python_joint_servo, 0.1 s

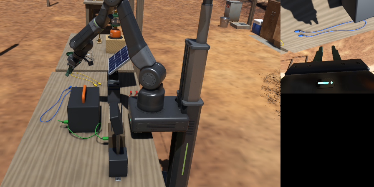R joints 28 37 95 15 19 -23, 522 -298 206, 47 -15 -87, 31 95 0, 30. Torso joints 540. Base. Camera 308 1271 864, -13 -88 -45, -99 12 6
arm.servo_j([0.492, 0.645, 1.666, 0.266, 0.336, -0.407])
arm.gripper.move(0.030)
torso.move(0.540)
base.move(0.000, 0.000, 0.000)

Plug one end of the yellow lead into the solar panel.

arm.servo_j([0.513, 0.661, 1.700, -0.013, 0.275, 0.019])
